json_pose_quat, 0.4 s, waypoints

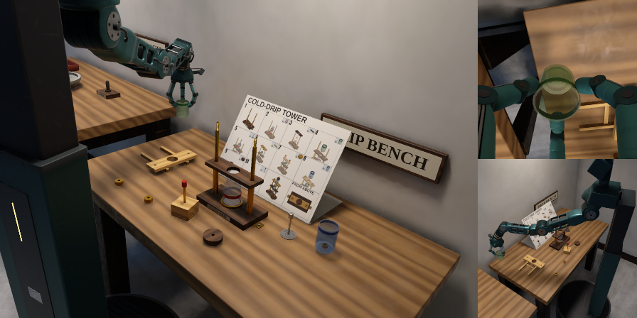R 683 208 156, 0 -1 -100, -80 -60 1, 49, tips 0 -33 152, 28 16 151, -28 16 151. Base. Camera -545 -719 687, 79 42 -45, 49 -87 6
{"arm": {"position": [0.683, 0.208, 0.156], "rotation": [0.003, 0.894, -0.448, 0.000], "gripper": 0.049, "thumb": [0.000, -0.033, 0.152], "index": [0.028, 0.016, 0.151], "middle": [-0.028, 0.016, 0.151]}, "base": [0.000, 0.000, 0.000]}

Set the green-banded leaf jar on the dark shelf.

{"arm": {"position": [0.683, 0.208, 0.253], "gripper": 0.034, "thumb": [0.000, -0.021, 0.148], "index": [0.013, 0.007, 0.146], "middle": [-0.013, 0.007, 0.146]}}
